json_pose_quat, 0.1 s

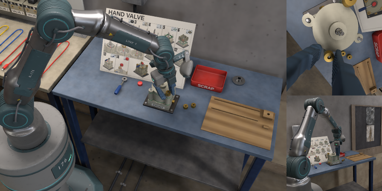R 524 341 110, 14 15 -98, 66 72 20, 29. Base. Camera 730 -507 1055, -24 62 -75, 94 35 -1
{"arm": {"position": [0.524, 0.341, 0.110], "rotation": [0.037, 0.362, 0.926, 0.096], "gripper": 0.029}, "base": [0.000, 0.000, 0.000]}

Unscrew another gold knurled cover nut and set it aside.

{"arm": {"position": [0.524, 0.341, 0.109], "rotation": [0.037, 0.363, 0.926, 0.096], "gripper": 0.000}}
